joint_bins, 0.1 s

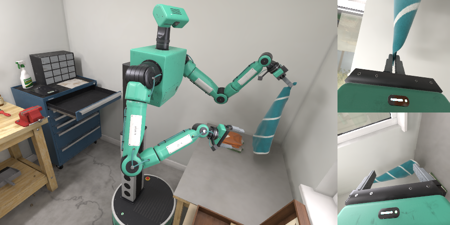R joints 9 27 -36 125 -2 -40 -54, 561 -70 1206, 86 47 -22, -25 0 -97, 110. L joints 55 14 -9 98 14 -94 11, 774 278 1466, 83 -1 -55, 1 100 0, 8. Torso joints 922. Base. Camera 496 -946 1740, -31 83 -47, 91 40 10

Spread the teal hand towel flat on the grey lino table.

128 128 128 128 128 128 128 255 127 128 127 129 124 128 131 14 128 128 128 128
